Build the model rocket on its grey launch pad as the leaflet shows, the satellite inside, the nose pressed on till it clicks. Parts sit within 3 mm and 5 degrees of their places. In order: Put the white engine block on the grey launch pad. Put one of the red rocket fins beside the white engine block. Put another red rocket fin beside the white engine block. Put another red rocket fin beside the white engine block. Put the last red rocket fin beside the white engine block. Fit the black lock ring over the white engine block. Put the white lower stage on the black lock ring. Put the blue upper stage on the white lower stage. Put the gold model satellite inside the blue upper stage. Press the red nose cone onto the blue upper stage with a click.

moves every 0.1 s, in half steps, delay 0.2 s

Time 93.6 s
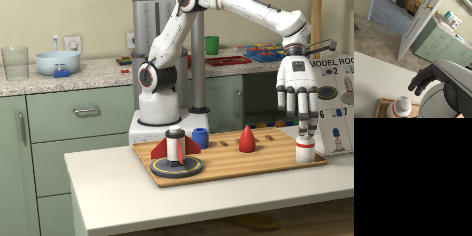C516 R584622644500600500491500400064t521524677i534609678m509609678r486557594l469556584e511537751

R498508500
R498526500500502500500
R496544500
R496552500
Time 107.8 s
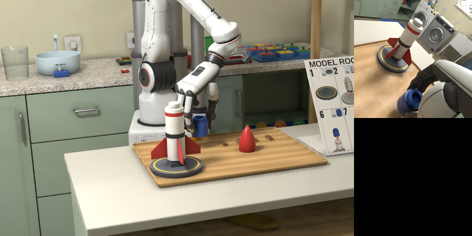C516 R511631684500600500417500444043t522535676i534601678m508598678r486559580l469559573e479522782

R496430500m500488496r499502499
R496416496
R492410485500502500500
R485412467500506500500
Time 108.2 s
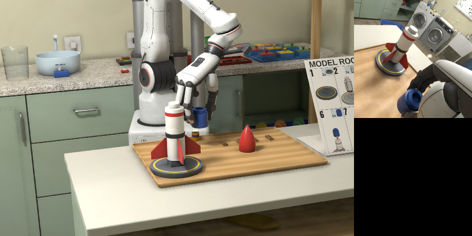C516 R511619684500600500417500444043t522535676i534601678m509598678r486560579l469559572e476522787

R477426448500512500500
R471442433498516502500
R466452421498516502500
R466458419498516500500
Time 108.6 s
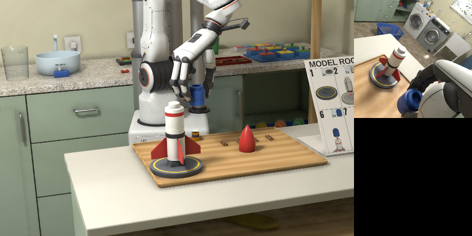C516 R507602676501600499414500450043t522535676i534601678m509598678r485561579l469559572e479522782

R464458417496518500500
R466460421496518500500
R466460423496516500500
R469464427496516502500
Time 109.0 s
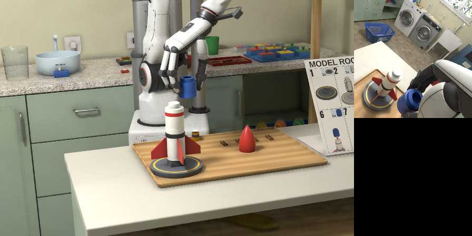C516 R500592657500600498408499462043t522535676i534601678m509598678r485561579l469559572e485525768

R472478437496514502500
R477496446498512500500
R484512465498508500500
R493524487
